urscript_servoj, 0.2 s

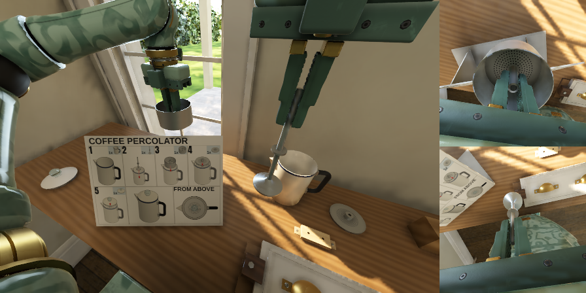R joints 144 8 -87 86 -88 124 -139, 336 22 438, 0 1 -100, 0 -100 -1, 7. L joints 136 55 -106 97 160 -129 88, 460 314 332, 0 0 -100, 0 -100 0, 13. Torso joints 320. Base. Camera 152 34 517, 72 32 -62, 40 -91 0
servoj([2.5059, 0.1383, -1.5204, 1.5078, -1.5277, 2.1620, -2.4300]) # right
rq_move(239) # right
servoj([2.3670, 0.9539, -1.8527, 1.6912, 2.7849, -2.2493, 1.5379]) # left
rq_move(224) # left
set_torso([0.320])
set_base([0.000, 0.000, 0.0000])

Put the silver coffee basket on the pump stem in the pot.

servoj([2.5073, 0.1323, -1.5209, 1.5023, -1.5278, 2.1633, -2.4304]) # right
rq_move(255) # right
servoj([2.3671, 0.9583, -1.8523, 1.6911, 2.7849, -2.2507, 1.5353]) # left
rq_move(255) # left
set_base([0.003, -0.026, 0.0003])
